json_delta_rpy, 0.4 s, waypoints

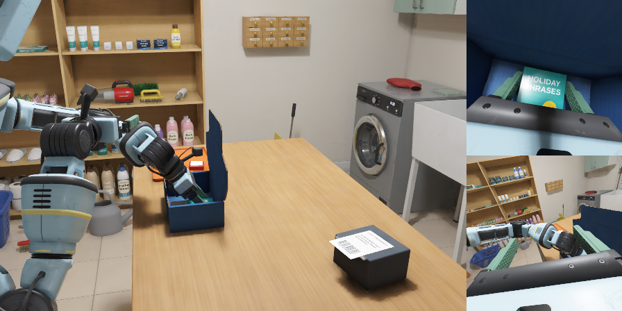R 420 14 314, 31 95 -7, 95 -31 2, 110. L 651 127 19, 61 0 -79, 1 -100 0, 84. Base. Camera 510 -982 573, 19 92 -34, 98 -20 0

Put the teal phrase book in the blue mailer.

{"right": {"position": {"x": 0.1, "y": -0.1, "z": -0.2}}, "left": {"position": {"x": 0.0, "y": -0.4, "z": -0.1}, "rotation": {"roll": 0.0, "pitch": 0.0, "yaw": 0.5}, "grip": 0.87}, "base": {"forward": 0.1, "left": -0.3, "turn_left": 0.0}}
